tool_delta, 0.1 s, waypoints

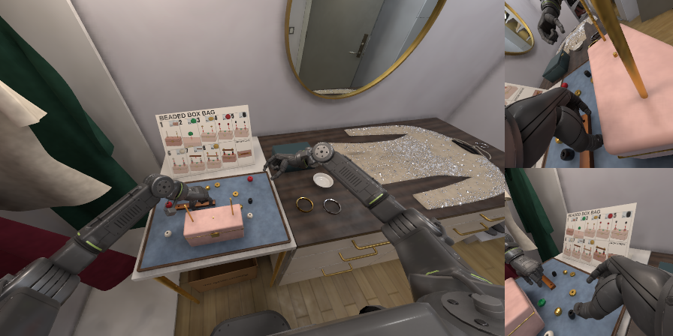R 63 462 436, -66 64 -38, -50 0 87, 25, tips 13 13 105, 13 65 105, 5 37 63, -8 34 56, -18 33 50. L -190 570 355, 0 100 -1, -88 0 -48, 24, tips 13 -14 104, 13 -65 105, 5 -36 62, -9 -34 56, -18 -33 50. Base. Camera 1464, 0 71 71, 100 0 0

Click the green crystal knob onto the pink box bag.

R500501500499500500501t500500500i500499500m500500500r500500500l501500500 L512467497498509529501t500500500i500501500m500500499r501500500l500500501 B500500500
